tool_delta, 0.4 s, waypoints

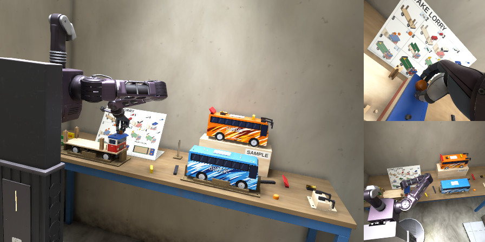R -312 407 1486, 0 100 0, 31 0 95, 31, tips 12 17 104, 20 61 105, 5 60 105, -8 34 54, -18 32 49. Base. Camera 1358, 2 20 98, 99 -11 0

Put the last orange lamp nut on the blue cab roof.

R500500461500500500499t500501500i499501500m500500500r500500501l500500500 B500500500
